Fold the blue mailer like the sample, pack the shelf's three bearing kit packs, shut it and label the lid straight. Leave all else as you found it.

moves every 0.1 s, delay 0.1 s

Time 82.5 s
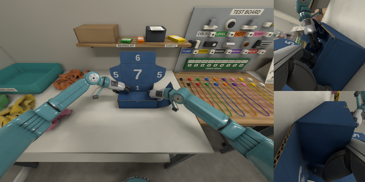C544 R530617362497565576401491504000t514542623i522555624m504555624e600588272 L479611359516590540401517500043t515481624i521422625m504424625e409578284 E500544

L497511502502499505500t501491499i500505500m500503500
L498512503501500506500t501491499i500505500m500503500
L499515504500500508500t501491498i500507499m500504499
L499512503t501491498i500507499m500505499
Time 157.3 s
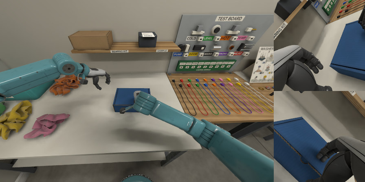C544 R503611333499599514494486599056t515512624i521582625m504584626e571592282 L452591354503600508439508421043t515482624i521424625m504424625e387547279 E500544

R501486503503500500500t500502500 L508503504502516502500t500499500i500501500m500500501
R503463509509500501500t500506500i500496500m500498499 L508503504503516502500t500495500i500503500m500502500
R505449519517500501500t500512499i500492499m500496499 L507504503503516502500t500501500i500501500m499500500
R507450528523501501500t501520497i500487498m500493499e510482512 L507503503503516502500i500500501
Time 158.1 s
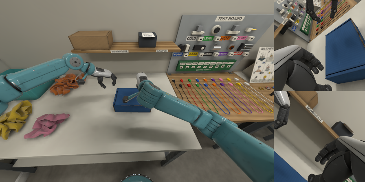C544 R507581351497582558496442582038t515523624i521573625m505577625e577582289 L459594358502599514409508460039t515479624i521426625m504425625e395550286 E500544

R509457536527501501500t500505499i500496499m500497499e509490505 L508503504503516502500t500499500i500501500m500500501
R508457537528501502500t500499501i500499501m500498501e506489504 L507503504503516502500t500495500i500504500m500501500
R509458537527501502500t500501501i500497501m500496501e503490505 L506503502502512502500t500498500i500501500
R509458538526500501500t500500501i500497501m500496501e499489506 Lt500495499i500503499m500504499
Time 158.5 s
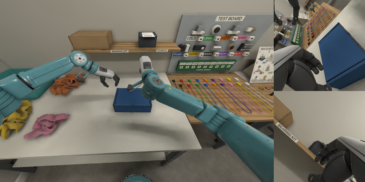C544 R510563366497557582498418557032t515526624i521570625m505574625e579579290 L462595359503598518402506480037t515478624i521428625m504426626e400551289 E500544

R511462542521500501500t500502500m500494500e496487508 Lt500502500i500499500m500501500
R513466546515500501500i500497499m500498499e493482510
R516472550509500501500t500508499i500494499m500497499e490479512
R517477553504500500500t500502500i500497500e487475513 L500500500
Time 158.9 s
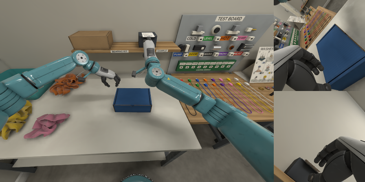C544 R515546385497529596499404529027t515526624i521567626m505569625e578573294 L463595360503598518401505485034t515477624i521428625m504428625e401551290 E500544

R513484540t500505498i500496499m500497499
R507492518t500498500i500502500m499498500
hold
R501500500
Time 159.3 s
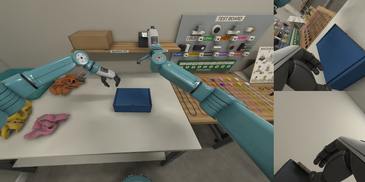C544 R520539400497526597499403526019t515531623i521563625m504566624e574565298 L463595359502598518401505485036t515478624i521428625m504428625e401551289 E500544

Rm500500501
R500501506t500501500i500499500
R500502515t500505499i500496499m500499499
R500502520t500501500i499500500m500499499
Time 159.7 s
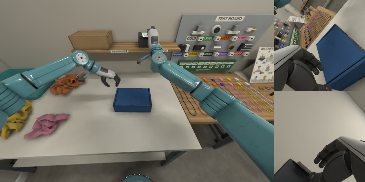C544 R520539401497526597499403526022t515529624i521565625m504566626e573564298 L463595360502598518401505485036t515478624i521428625m504428625e401551290 E500544

R500501518500501501500t500504499i500498499m500497499
R500501514t500499501i500500501m500498501
R501500512t500501500i500499500m500501500
R501501509t501508498i500495499m500498499
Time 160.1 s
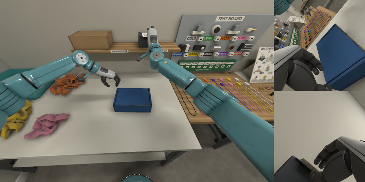C544 R520539409498526597500403526017t515532624i521563625m504563625e566561299 L463595360502598518401505485036t515478624i521428625m504428625e401551290 E500544

R500501504t500499500i500500501m500499500
Ri500502501
Ri500502501m500501501
Ri500499500
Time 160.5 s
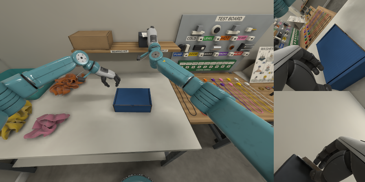C544 R520540411498526597500403526015t515532623i521562626m504563625e564560300 L463595360502598518401505485036t515478624i521428625m504428625e401551290 E500544

Rt500505499i500494498m500499499
Rt500501501i500498500m500497500
Rt500503500i500498500m500499500
Rt501510497i500493498m500497499
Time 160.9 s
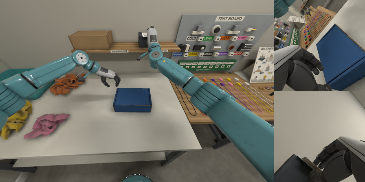C544 R520540411498526597500403526012t515533624i521559625m504562625e564560300 L463595360503598518401505485036t515478624i521428625m504428625e401551290 E500544

Rt500502500i500498500m500499500
Rt500506499i500496499m500498500
Rt501511496i499493497m501496499
Rt502520492i499487494m501492497
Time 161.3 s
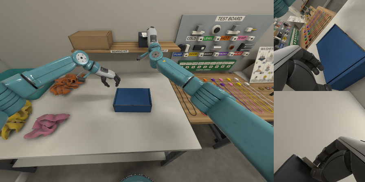C544 R520539411498526597500403526005t516538623i521556625m504560625e564560300 L463595360503598518401505485036t515478624i521428625m504428625e401551290 E500544

Rt502515494i499489496m500494498
Rt501509497i500491497m500498499
Rt501507497
Rt502514494i500488495m500496499
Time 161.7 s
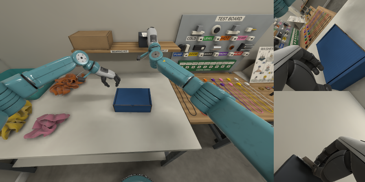C544 R520539411498526597500403526000t516543622i520555624m504556624e564560300 L463595360503598518401505485036t515478624i521428625m504428625e401551290 E500544

Rt502516492i499487494m500496498
R500500500t502517492i499485494m500495498
hold
R500499499
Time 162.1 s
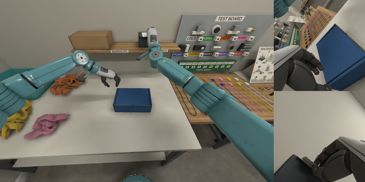C544 R521539411498526597500403526000t516544622i521554624m504555623e564560300 L463595360503598518401505485036t515478624i521428625m504428625e401551290 E500544

R500496498
R500490485
R500484465t501518492i498485493m500495498e531509495
R501484447e539513491
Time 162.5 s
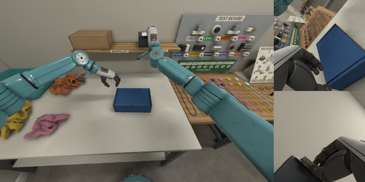C544 R521538409498526596500403526000t516544622i522553624m504555623e566561299 L463595359503598518401505485036t515478624i521428625m504428625e401551289 E500544

R502492444e535515489
R498501447t502518492i496488494m501493497e527517488
R494510448e519519488
R489519452500500500500e510521488
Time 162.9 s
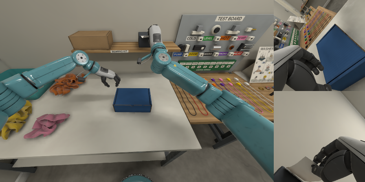C544 R520534387497526596500403526000t516543622i524552624m504555624e581567295 L463595359503598518401505485036t515478624i521428625m504428625e401551289 E500544

R484529458499500500500e501524488
R480537465e494526488
R478541468499500500500e491526488
R478541469499499500500
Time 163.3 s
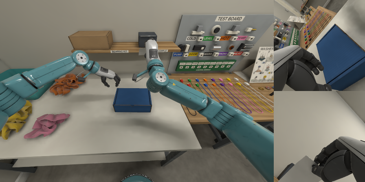C544 R514545369497527596500404527000t516544622i522553624m505555624e582577290 L463595360503598518401505485036t515478624i521428625m504428625e401551290 E500544

R477540469499499500500
R478541470498500500500
R478541470e486522486
R478541470499500500500e486520486
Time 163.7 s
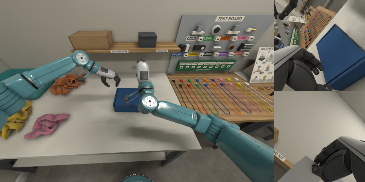C544 R505563356496529596500404529000t516544622i522553624m505555624e577588284 L463595360502598518401505485036t515478624i521428625m504428625e401551290 E500544

R479542471499499500500e486520484
R484541479e488518485
R491539490499500500500e492513488
R496532498
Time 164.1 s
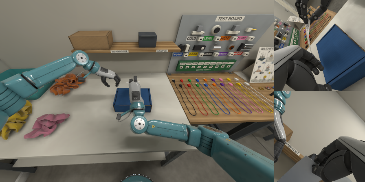C544 R496581344496530595499405530000t516544622i522553624m505555624e571596278 L463595360503598518401505485036t515478624i521428625m504428625e401551290 E500544

R499524501
R499515501
hold
R500501501
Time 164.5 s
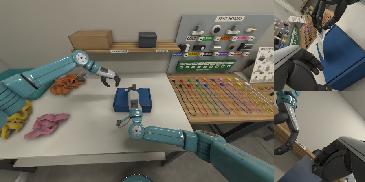C544 R495591343496530595499405530000t516544622i522553624m505555624e570599275 L463595360502598518401505485036t515478624i521428625m504428625e401551290 E500544

hold
hold
hold
hold
